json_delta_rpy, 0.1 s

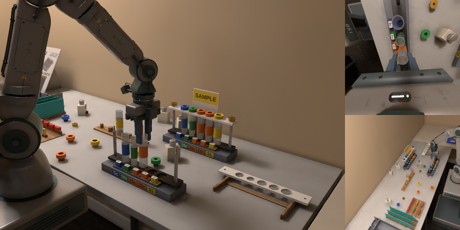R 380 -157 151, -1 0 -100, 100 -4 -1, 29. Base. Camera -361 -819 582, 76 56 -33, 60 -80 2

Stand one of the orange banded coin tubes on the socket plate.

{"arm": {"grip": 0.22}}
